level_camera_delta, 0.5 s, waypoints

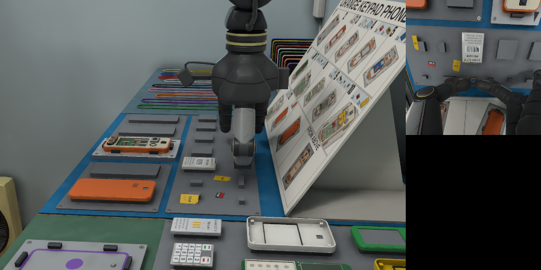R 65 276 616, 1 100 0, 8 0 100, 9, tips 0 -17 158, 30 125 157, 0 15 160, -30 124 157. Camera 293, 0 35 94, 100 0 0

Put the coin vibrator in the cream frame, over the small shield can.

R501505500500499500499t500502500i500500500m500499500r500500500
